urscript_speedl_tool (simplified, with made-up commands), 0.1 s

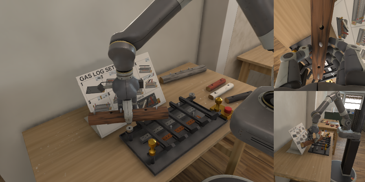R -63 487 597, -2 100 2, -9 -3 100, 47, tips 0 -35 175, 30 36 178, 0 35 178, -30 35 178. Base. Camera 644, -3 54 84, 100 6 0

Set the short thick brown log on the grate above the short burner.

speedl(in_tool([-0.264, -0.037, -0.003, -0.07, 0.03, -1.46]), a=5)
rq_move(201)
set_thumb([0.000, 0.000, 0.000])
set_index([0.000, 0.000, 0.000])
set_middle([0.000, 0.000, 0.000])
set_ring([0.000, 0.000, 0.000])
set_base([0.000, 0.000, 0.00])
